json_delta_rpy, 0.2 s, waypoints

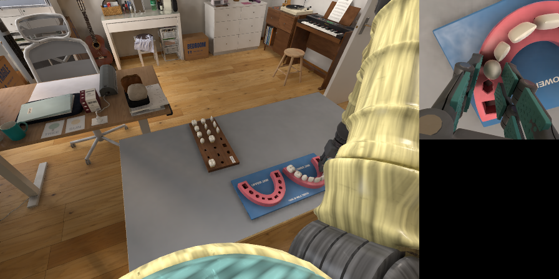R 338 -799 64, -1 1 -100, 73 69 0, 29. Base. Head -30 45. Camera 121 -43 810, 61 -35 -71, -50 -87 0

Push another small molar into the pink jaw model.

{"arm": {"position": {"x": 0.8, "y": -0.6, "z": 21.9}}, "head": {"pan": -0.1, "tilt": 0.0}}
